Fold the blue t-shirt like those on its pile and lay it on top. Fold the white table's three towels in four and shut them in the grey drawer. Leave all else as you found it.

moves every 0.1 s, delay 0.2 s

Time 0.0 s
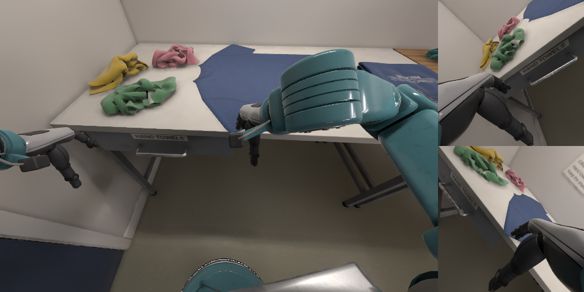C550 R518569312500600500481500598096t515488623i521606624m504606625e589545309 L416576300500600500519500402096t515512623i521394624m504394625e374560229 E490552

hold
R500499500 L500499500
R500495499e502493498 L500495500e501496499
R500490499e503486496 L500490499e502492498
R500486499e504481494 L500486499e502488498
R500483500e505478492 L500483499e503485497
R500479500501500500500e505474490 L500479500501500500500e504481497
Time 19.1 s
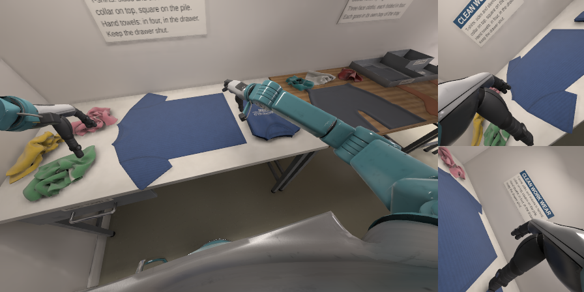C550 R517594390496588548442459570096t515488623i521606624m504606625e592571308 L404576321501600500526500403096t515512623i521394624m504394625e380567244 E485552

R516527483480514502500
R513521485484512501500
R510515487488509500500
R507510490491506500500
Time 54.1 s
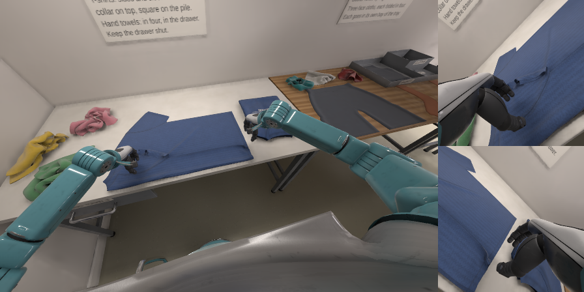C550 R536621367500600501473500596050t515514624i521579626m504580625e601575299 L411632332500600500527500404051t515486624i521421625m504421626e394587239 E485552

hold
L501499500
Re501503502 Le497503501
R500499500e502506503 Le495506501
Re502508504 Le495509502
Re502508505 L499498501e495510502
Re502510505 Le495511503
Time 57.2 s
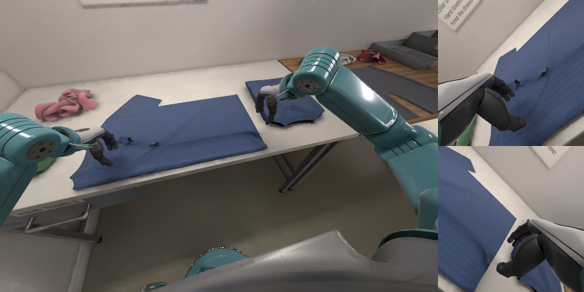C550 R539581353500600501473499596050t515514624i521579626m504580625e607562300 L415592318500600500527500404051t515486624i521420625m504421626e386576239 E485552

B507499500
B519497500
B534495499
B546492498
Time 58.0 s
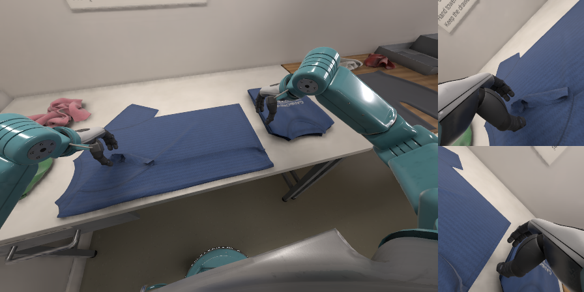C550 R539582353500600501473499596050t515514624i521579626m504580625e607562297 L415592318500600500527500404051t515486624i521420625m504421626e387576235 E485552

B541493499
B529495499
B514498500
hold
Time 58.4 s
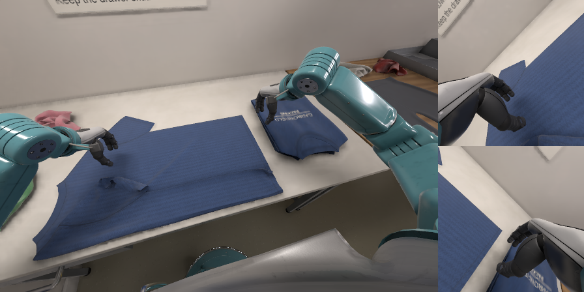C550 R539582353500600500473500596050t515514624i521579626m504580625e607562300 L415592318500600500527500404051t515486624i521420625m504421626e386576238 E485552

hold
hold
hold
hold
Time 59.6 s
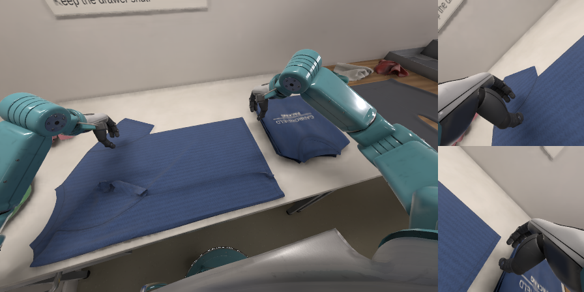C550 R534585361500600500473500596038t516523624i521573625m504577625e601565304 L408593336500600499526499404038t515479624i521426625m504425625e390575248 E485552

R489512517 L485504541
R490512516t500497500 L487505538
R491512514 L489506534
R492512512 L490506529
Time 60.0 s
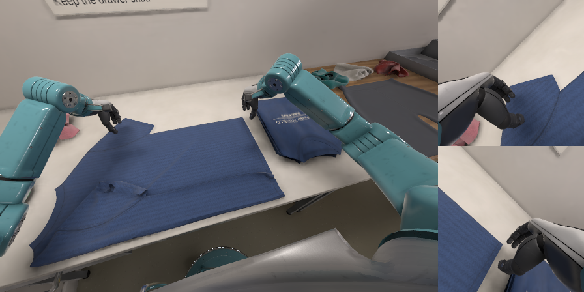C550 R529590369501600500473500596041t515519624i521575625m504575626e594567307 L401594354500600499526499404041t515481625i521425625m504425625e396570261 E485552

R493512511 L491506526
R495513509 L493506521501499500500
R495513507500499501500 L495507517
R497514506 L496510514
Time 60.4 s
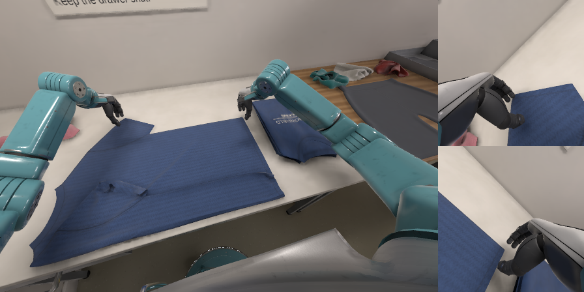C550 R526595373501600500473500596042t515518624i521575626m504575626e589569308 L398597365500600499526499404042t515481625i521425625m504424625e403564271 E485552

R498515505500500500500 L497513511
R498515504 L497514508
R499513503 L498514506
R499510501 L499511504
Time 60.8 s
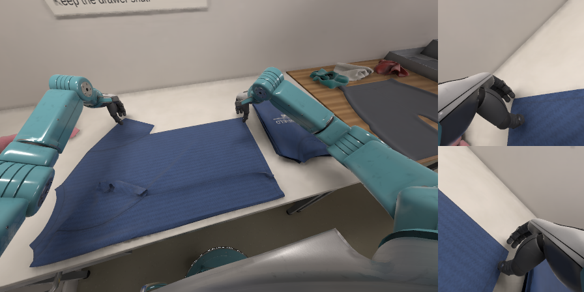C550 R524602376500600500473500596042t515518624i521575626m504575626e587571308 L396602371501600500527499404042t515481625i521425625m504424625e408560276 E485552

R500507500 L500507501
R500505500 L500505500
R500504500 L499505500
R500503500 L500503500
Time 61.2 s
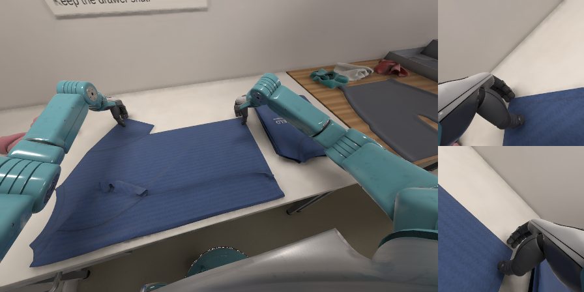C550 R524606377500600500473500596042t515518624i521575626m504575626e586572308 L395606373500600500527500404042t515481625i521425625m504424625e411559278 E485552

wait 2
Rt500503501i500497500m500497500 Lt500497500i500502500m500503500
Rt500505500i500495500m500494500 Lt500494500i500504500m500505500
Ri500495500
Rt500506500i500495500m500494500 Lt500495500i500504500m500505500
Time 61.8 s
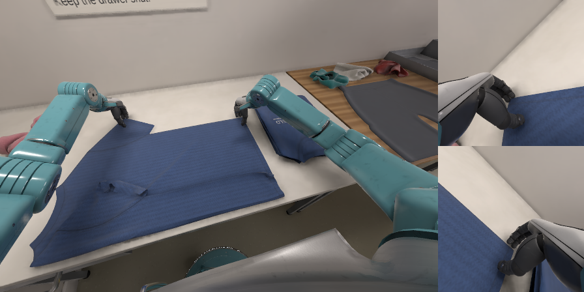C550 R524606377500600500473500596042t515519624i521575626m504575626e586573307 L395606373500600500527500404041t515481625i521425625m504425625e411560278 E485552

Ri500494500m500494500 Lt500495500i500504500m500505500
Rt500504500m500494500 Lt500495500i500504500m500505500
Rt500505500i500494500m500494500 Lt500495500i500504500m500505500
Rt500506500i500494500m500494500 Lt500494500i500504500m500505500
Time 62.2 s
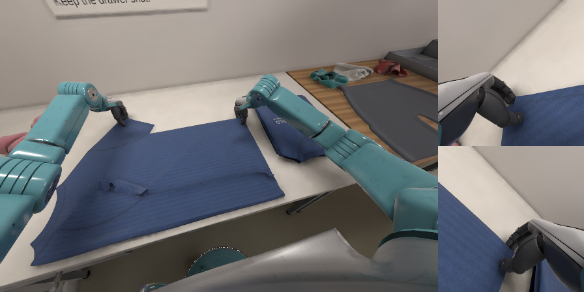C550 R524606377500600500473500596030t515523625i521568626m504568626e586573308 L395606373500600500527500404031t515476625i521430625m504431625e411560278 E485552

Rt500506500i500494500m500494500 Li500504500m500505500
Rt500506500i500494500m500494500 Lt500494499i500504500m500505500
Rt500506500i500494500m500494500 Lt500494499i500504500m500505500
Rt500506500i500494500m500494500 Li500504500m500505500
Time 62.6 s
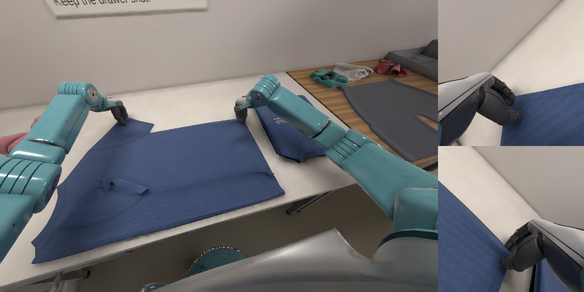C550 R524606377500600500473500596018t515528625i521561626m504560626e586573308 L395606373500600500527500404021t515472625i521435625m504437625e411560278 E485552

Rt500507499i500494499m500494499 Lt500496500i500504500m500505500
Rt500507499i500493499m500493499 Lt500496500i500504500m500505500
Rt500507499i500494499m500494499 Li500504500m500505500
Rt500506500m500494500 Lt501495500i500505500m500505500
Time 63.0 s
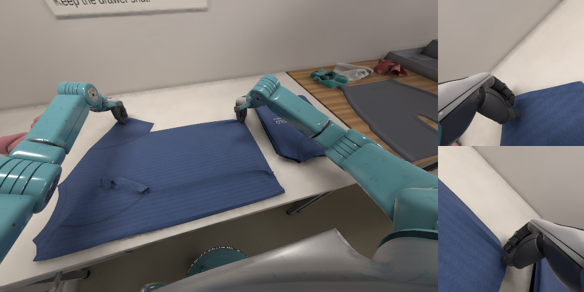C550 R524606377500600500473500596006t515533625i521555626m504554626e586573308 L395606373500600500527500404011t515467624i521440625m504443625e411560278 E485552

Rt500501499i500495499m500495499 Lt501495500i500505500m500505500
Rt501516494i499490496m500494496 Lt501495500i500505500m500505500
Rt503531487i497481491m501489493 Lt500494500i500505500m500505500
Rt505541479i496475486m501486491 Li500506500
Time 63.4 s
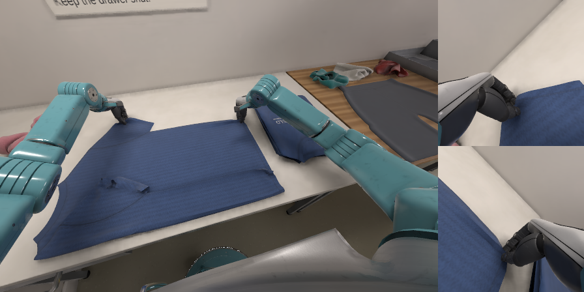C550 R524606377500600500473500596000t515535626i522551626m504549627e586573308 L395606373500600500527500404002t515464625i521444626m504449625e411560278 E485552

Rt505540480i496476487m501487493 Lt500498499i500506499
Lt501488497i500507498m501505498
Lt503473490i499515493m501509495
Lt505461481i497522488m502513492
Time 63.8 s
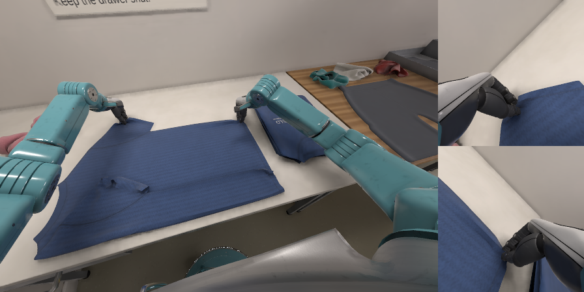C550 R524606377500600500473500596000t516537625i522549625m505548625e586573308 L395606373500600500527500404000t515463626i521448626m503451626e411560278 E485552

Lt505457477i496525486m502514491
Lt505458478i493522488
Li495524487
hold
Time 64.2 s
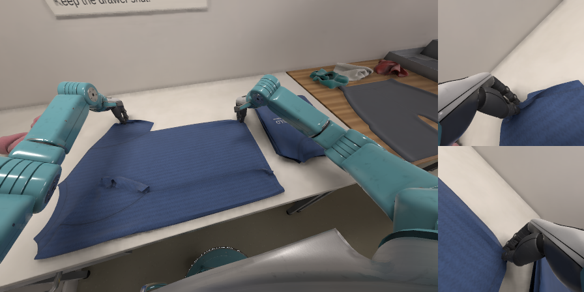C550 R524606377500600500473500596000t516538625i522550626m505547626e586573308 L395606373500600500527500404000t514461625i523450625m503452626e411560278 E485552

hold
hold
hold
hold
hold
hold
hold
hold
hold
hold
hold
hold
hold
hold
hold
hold
Ri496475486
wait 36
L499502500
R500500500 L500497499
R500496500 L500489498499500500500
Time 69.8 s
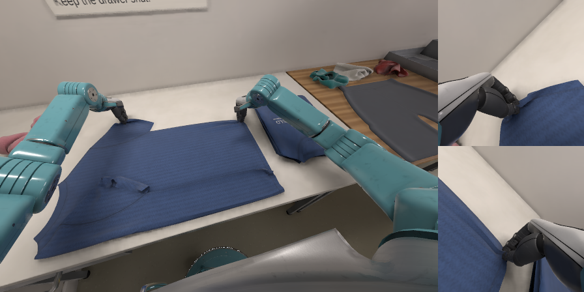C550 R524606377500600500473500596000t515538625i522549625m505548626e586573308 L395606373500600500527500404000t514461625i522450626m503452626e411560278 E485552

R500492499 L501478496498500500500
R501489497 L501471494498500499500
R502489496 L502470492498500499500
R501488496 L503472490497500499500
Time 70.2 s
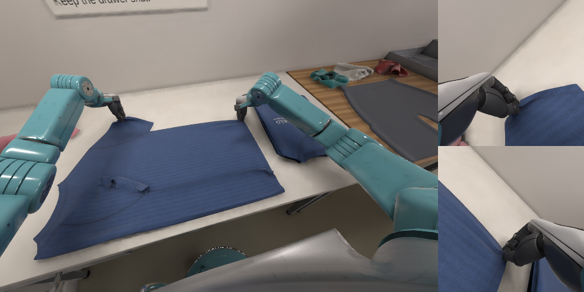C550 R524604376500600500473500596000t515538625i522549625m505548626e586572308 L396599371500600499527499404000t514461625i522449626m503452626e409559277 E485552

R501488495 L504473486
R502489493 L505473483498500500500
R502490492 L505476480497500499500e486497491
R502492491i496476487 L506477479497500499500
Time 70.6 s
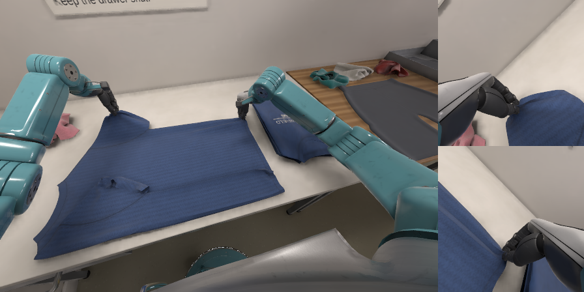C550 R525599374500600500473500596000t514538625i522549625m505548626e587571308 L397587366501600496527496404000t514461625i522449626m503451626e405557275 E485552

R503493491 L506479477497500499500
R503493490 L506481476
R503493490 L507483475497500499500
R503493489e508496499 L508485474
